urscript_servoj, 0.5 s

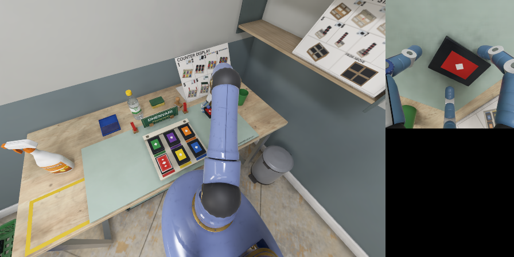R joints 34 58 0 70 1 52 -39, 549 -317 47, 1 1 -100, 100 10 1, 93, tips 0 -54 147, 47 27 147, -47 27 147. Torso joints 544. Base. Camera 5 116 780, 52 -28 -81, -47 -88 0
servoj([0.5855, 1.0191, 0.0057, 1.2203, 0.0127, 0.9005, -0.6870])
rq_move(88)
set_thumb([0.000, -0.054, 0.147])
set_index([0.047, 0.027, 0.147])
set_middle([-0.047, 0.027, 0.147])
set_torso([0.544])
set_base([0.000, 0.000, 0.0000])

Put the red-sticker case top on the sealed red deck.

servoj([0.5832, 1.0652, -0.0012, 1.2111, 0.0207, 0.8640, -0.6589])
rq_move(87)
set_thumb([0.000, -0.055, 0.147])
set_middle([-0.048, 0.027, 0.147])
